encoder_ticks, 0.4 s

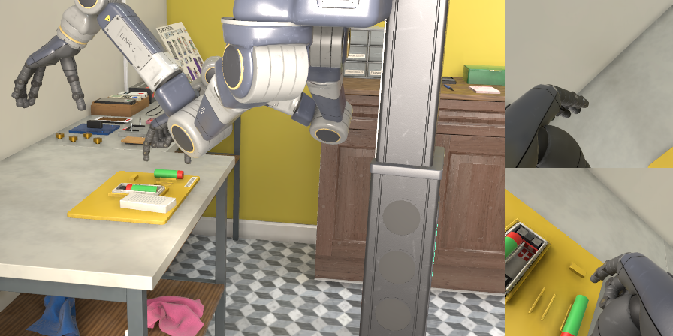R joints 82 47 -83 111 43 -73 11, 460 -292 63, 0 0 -100, 99 14 0, 59, tips 15 -4 124, 15 97 125, 7 43 74, -10 40 66, -21 40 59. L joints -46 65 29 81 -40 -99 3, 571 -5 238, 0 0 -100, -100 0 0, 96, tips 15 12 123, 21 -106 124, 4 -106 125, -13 -107 122, -28 -104 102. Torso joints 586. Base. Camera -172 1125 489, 27 -92 -28, -96 -29 2
2982,2579,1107,3317,2538,1215,2172,59,15,-4,124,15,97,125,7,43,74,-10,40,66,-21,40,59,1523,2783,2372,2965,1589,927,2080,96,15,12,123,21,-106,124,4,-106,125,-13,-107,122,-28,-104,102,586,0,0,2048

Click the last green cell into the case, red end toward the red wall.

3005,2571,1099,3301,2542,1231,2146,59,15,-5,124,15,97,125,7,44,73,-10,40,66,-21,39,60,1523,2783,2372,2965,1589,927,2080,96,15,12,123,21,-106,124,4,-106,125,-13,-107,122,-28,-104,102,586,0,0,2048
